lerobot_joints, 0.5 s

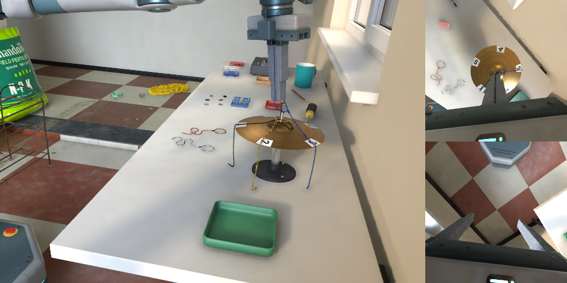R joints 95 8 -76 68 -91 106 -120, 691 -4 959, 0 0 -100, 0 100 0, 128. L joints 100 62 -87 50 82 -94 -94, 648 727 927, 11 9 -99, 98 14 12, 1. Torso joints 564. Camera 1218 159 1153, -75 53 -40, 55 83 6
{"right_j1.pos": 95.5, "right_j2.pos": 8.3, "right_j3.pos": -75.8, "right_j4.pos": 67.6, "right_j5.pos": -90.7, "right_j6.pos": 105.9, "right_j7.pos": -120.2, "right_grip.pos": 100, "left_j1.pos": 99.7, "left_j2.pos": 61.8, "left_j3.pos": -86.7, "left_j4.pos": 50.5, "left_j5.pos": 81.9, "left_j6.pos": -94.3, "left_j7.pos": -93.9, "left_grip.pos": 1, "t1.pos": 563.9}

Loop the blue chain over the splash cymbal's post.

{"right_j1.pos": 95.5, "right_j2.pos": 8.3, "right_j3.pos": -75.8, "right_j4.pos": 67.5, "right_j5.pos": -90.8, "right_j6.pos": 105.9, "right_j7.pos": -120.2, "right_grip.pos": 100, "left_j1.pos": 98.3, "left_j2.pos": 64.2, "left_j3.pos": -86.4, "left_j4.pos": 55.0, "left_j5.pos": 82.4, "left_j6.pos": -93.8, "left_j7.pos": -91.6, "left_grip.pos": 0, "t1.pos": 563.9}
